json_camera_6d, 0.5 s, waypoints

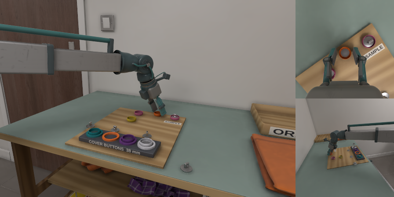R 47 51 843, 32 80 51, 60 25 -76, 48. Camera 320, 3 -96 -28
{"arm": {"position": [0.047, 0.051, 0.843], "rotation": [0.737, -0.546, 0.399, 0.598, 0.251, -0.761], "gripper": 0.048}}

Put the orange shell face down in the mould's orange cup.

{"arm": {"position": [0.047, 0.046, 0.841], "rotation": [0.729, -0.553, 0.403, 0.605, 0.245, -0.758], "gripper": 0.034}}
